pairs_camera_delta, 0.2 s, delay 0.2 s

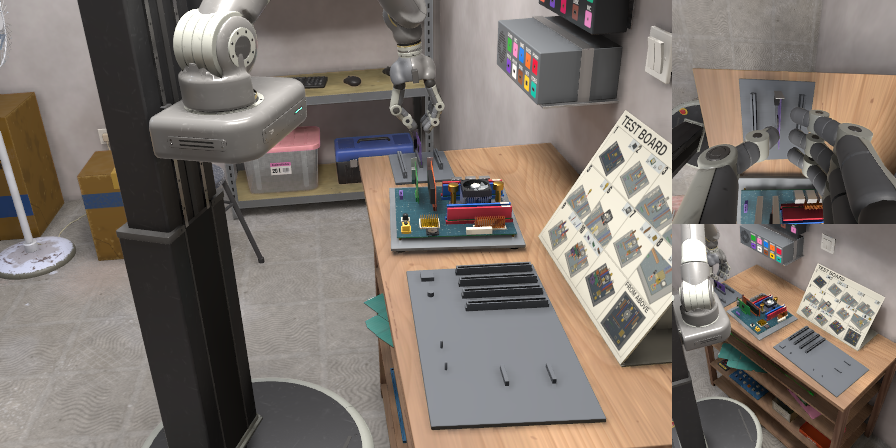R 213 -262 1797, 18 87 45, 98 -17 -6, 11, tips 0 -18 176, 30 16 178, 0 16 178, -30 16 178. Base. Camera 717, -7 -89 -46

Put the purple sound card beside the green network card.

position x=+0 y=+4 z=+2 rotation rx=+0.2 ry=+0.0 rz=-0.1 grip=-1 thumb thumb_x=+0 thumb_y=+1 thumb_z=+0 index index_x=+0 index_y=-1 index_z=+0 middle middle_x=+0 middle_y=+0 middle_z=+0 ring ring_x=+0 ring_y=-1 ring_z=+0 | base forward=+0 left=+0 turn_left=+0.0
